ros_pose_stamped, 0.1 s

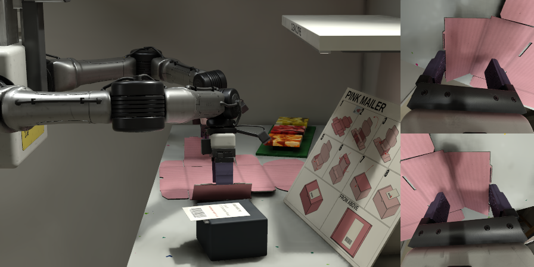R 558 -125 56, 2 -23 -97, 8 -97 23, 77. L 525 259 56, -2 23 -97, 9 -97 -24, 76. Base. Camera 528 -1614 502, -1 97 -22, 100 1 0
right_pose: {position: {x: 0.5579, y: -0.1251, z: 0.0557}, orientation: {x: 0.992, y: 0.041, z: 0.005, w: 0.117}}
right_gripper: {position: 0.0765}
left_pose: {position: {x: 0.5251, y: 0.2592, z: 0.0559}, orientation: {x: -0.992, y: -0.044, z: 0.006, w: 0.119}}
left_gripper: {position: 0.0765}
base: {forward: 0.0000, left: 0.0000, turn_left: 0.000}

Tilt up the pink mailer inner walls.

right_pose: {position: {x: 0.5543, y: -0.0963, z: 0.0587}, orientation: {x: 0.993, y: 0.044, z: 0.006, w: 0.110}}
right_gripper: {position: 0.0740}
left_pose: {position: {x: 0.5268, y: 0.2312, z: 0.0590}, orientation: {x: -0.993, y: -0.041, z: 0.004, w: 0.112}}
left_gripper: {position: 0.0740}
base: {forward: 0.0001, left: 0.0000, turn_left: 0.000}
